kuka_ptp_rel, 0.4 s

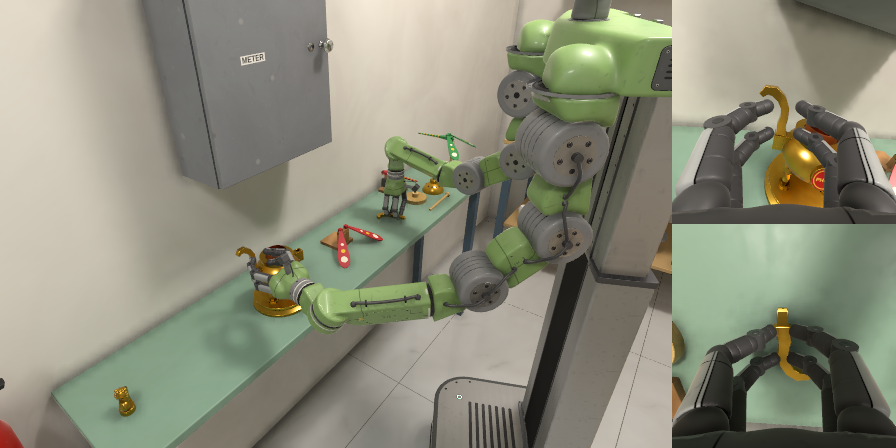R joints 35 -8 53 53 41 -121 -67, 430 -444 17, 0 0 -100, 29 96 0, 12, tips 18 -15 145, 18 13 145, -18 10 144, -18 -12 144. L joints 16 -8 45 49 109 -58 20, 681 168 185, 83 -56 0, -55 -82 17, 23, tips 18 20 146, 18 -19 146, -18 -20 146, -18 19 146. Torso joints 720. Base. Camera 269 969 788, 23 -84 -50, -97 -24 -4

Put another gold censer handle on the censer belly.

R: PTP_REL {A1 0.03, A2 -1.36, A3 4.55, A4 0.25, A5 3.30, A6 -5.48, A7 3.27}
R: GRIP(0.0)
R: SET_thumb({thumb_x -0.2, thumb_y 2.0, thumb_z -1.5})
R: SET_index({index_x 0.0, index_y -0.9, index_z -1.2})
R: SET_middle({middle_x 0.0, middle_y -1.1, middle_z -1.5})
R: SET_ring({ring_x 0.0, ring_y 1.8, ring_z -1.8})
L: PTP_REL {A1 -0.01, A2 -0.15, A3 0.26, A4 0.13, A5 -0.22, A6 0.04, A7 0.30}
L: GRIP(23.5)
SET_torso({t1 -1.6})
